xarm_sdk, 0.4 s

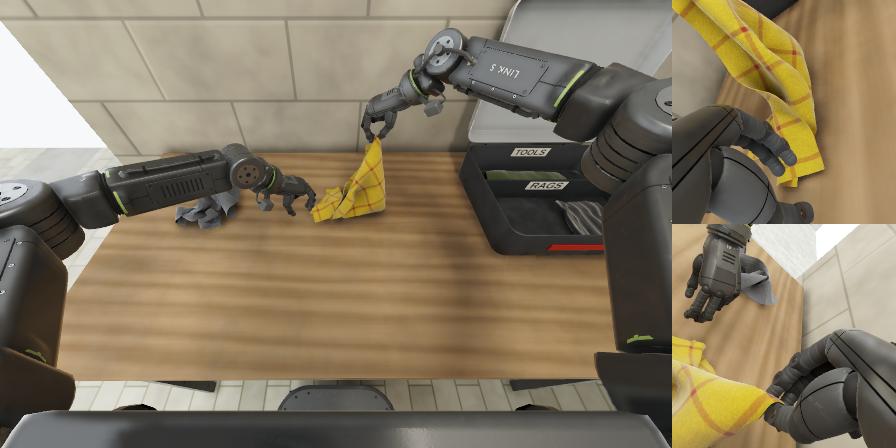R 642 -93 218, 11 3 -99, 26 96 5, 0, tips 13 36 103, 20 49 105, 6 48 105, -9 36 47, -18 35 43. L 552 91 67, 1 -2 -100, -53 85 -2, 30, tips 13 -18 104, 20 -61 105, 5 -61 105, -8 -34 55, -18 -32 50. Base. Head 0 52. Camera 130 0 548, 61 0 -79, 0 -100 0
right.set_servo_cartesian([641.7, -93.2, 218.3, 176.9, 5.4, 164.6])
right.set_gripper_position(2)
right.move_thumb(13.3, 35.5, 103.4)
right.move_index(19.8, 48.8, 105.1)
right.move_middle(5.7, 47.9, 104.8)
right.move_ring(-8.6, 36.2, 46.8)
right.move_little(-18.4, 35.1, 42.9)
left.set_servo_cartesian([551.8, 91.4, 67.3, -178.9, 0.0, -147.7])
left.set_gripper_position(315)
left.move_thumb(12.5, -18.4, 104.4)
left.move_index(19.7, -60.9, 105.1)
left.move_middle(5.4, -60.7, 105.0)
left.move_ring(-8.4, -34.1, 55.2)
left.move_little(-18.0, -32.5, 49.8)
base.move(0.0, 0.0, 0.0)
head.move(0.0, 52.0)

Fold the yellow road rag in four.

right.set_servo_cartesian([641.5, -93.0, 218.5, 176.9, 5.4, 164.6])
right.set_gripper_position(0)
right.move_thumb(13.4, 41.0, 101.5)
right.move_index(19.1, 44.6, 103.8)
right.move_middle(5.2, 44.5, 103.6)
right.move_ring(-8.7, 36.4, 46.4)
right.move_little(-17.9, 34.3, 43.6)
left.set_servo_cartesian([565.0, 65.9, 60.3, -178.0, 0.0, -153.3])
left.set_gripper_position(258)
left.move_thumb(12.6, -20.7, 104.4)
left.move_index(19.7, -59.2, 105.1)
left.move_middle(5.4, -59.6, 105.0)
left.move_ring(-8.4, -34.1, 54.7)
left.move_little(-17.8, -32.4, 49.8)
base.move(0.0, -0.2, 0.0)
